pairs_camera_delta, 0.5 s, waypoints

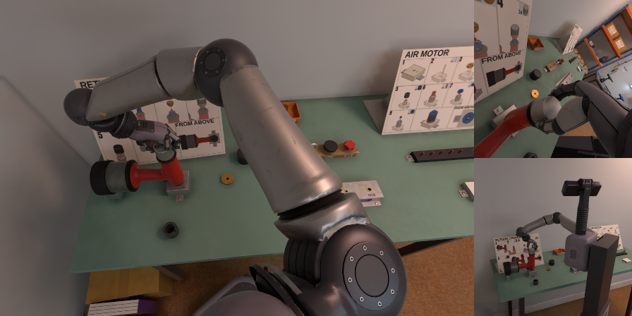R -192 -28 606, 1 56 83, 97 -20 12, 41, tips 13 12 105, 20 65 105, 5 66 106, -8 35 49. Base. Head -37 57. Camera 715, 0 -55 -84

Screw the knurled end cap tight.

position x=+0 y=+1 z=-1 rotation rx=+0.0 ry=+3.8 rz=+6.0 grip=+13 thumb thumb_x=+0 thumb_y=-6 thumb_z=+0 index index_x=+0 index_y=+7 index_z=+0 middle middle_x=+0 middle_y=+7 middle_z=-1 ring ring_x=+0 ring_y=-1 ring_z=+4 | head pan=+0.1 tilt=-0.1
